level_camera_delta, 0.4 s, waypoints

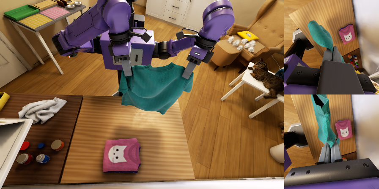R -20 370 358, 20 96 -20, -1 -20 -98, 7. L 221 370 365, -12 97 -20, -54 -23 -81, 6. Base. Camera 883, 8 82 56, 100 -10 0

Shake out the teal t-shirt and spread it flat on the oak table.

R500496498500500499501 L500496497500500500499 B500500500
